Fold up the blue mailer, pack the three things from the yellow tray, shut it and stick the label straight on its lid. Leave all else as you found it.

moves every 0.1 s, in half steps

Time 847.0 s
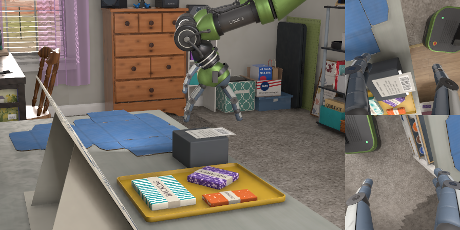C513 R529586713500600500400500495126t500425646i512574647m488574647e592499705 L529586612500600500600500505126t500575645i512426647m488426647e588491599

R503498499t500501500i500499500m500499500 L503498499t500499500i500501500m500501500
R485494490494492510500t500509500i500491500m500491500 L492492497510510506500t500491500i500509500m500509500
R457488478483478527500t500512500i500488500m500488500 L475482498525524516500t500488500i500512500m500512500
R442476464471462539500t500511500i500489500m500489500 L461468494540540527500t500489500i500511500m500511500
R444462453464450541500t500510499i500490499m500490499 L458458492545550533500t500489500i500511500m500511500
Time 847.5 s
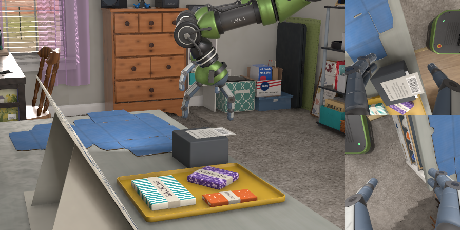C513 R522584709488599490402486483107t500437646i512561647m488561647e594500704 L524583612492599514599509492108t500563646i512438647m488438647e590493597

R460448447462442538500t500511500i500489500m500489500 L463450488546554536500t500489500i500511500m500511500
R474438444463438533500t500511500i500489500m500489500 L471442486542556538500t500489500i500511500m500511500
R487432445465436530500t500504500i500497500m500497500 L480436483539558539500t500499500i500500499m500500499
R498428447467434529500t500516500i500488500m500488500 L491430480535562541500t500489500i500508500m500508500
R508424450471432531500t500501500i500499500m500499500 L502426475530564542500t500497500i500504500m500504500
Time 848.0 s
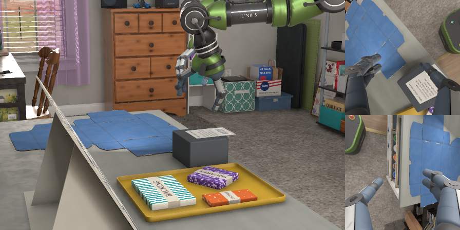C513 R517571697478588458423458452078t500452646i512548647m488548647e601504704 L518571609480586546583540462085t500551646i512449647m488449647e599500591

R517422454473432532500t500515499i500488500m500488500 L514424471526564542500
R527418458475430532500t500497500i500501500m500501500 L526422467521566542500t500492499i500508500m500508500
R533418462478430531500 L537420464517566541500t500500499i500501500m500501500
R540418466483430532500 L547420459512568541500t500501500
R545420469484430533500 L557420455509568541500t500504500i500497500m500497500
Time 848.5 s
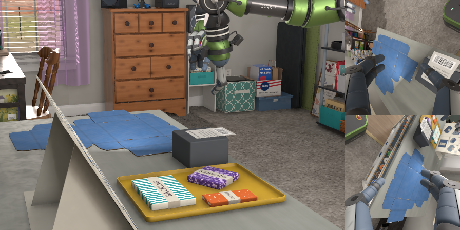C513 R523555689486576437463437432078t500452646i512547647m488547647e609508704 L524555603483574566545565439077t500548645i512454647m488454647e611506586

R556422474487428532500 L572420453506570539500
R570422478489426529500 L589420449501572536500
R566436485492438521500 L582436460499560528500
R546460491495460511500 L556460474
L528482489498518506500
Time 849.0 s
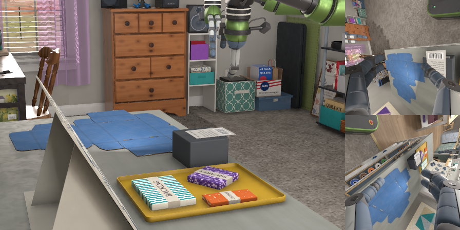C513 R534543685502571430502430429079t500452646i512547647m488547647e617510703 L538543595495571571504571430080t500549645i512452647m488452647e622510585

hold
R503498499
hold
hold
R504498500
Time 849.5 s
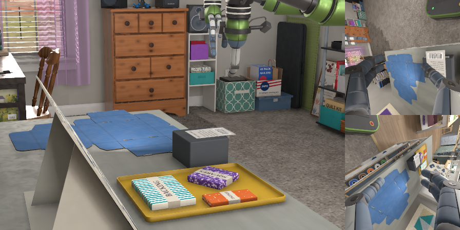C513 R534542685503571429503429429079t500451646i512547647m488547647e617510703 L538543595497571570503571429080t500549645i512452647m488452647e622510584

hold
R503498499 L504498500
R503498499
hold
hold
hold
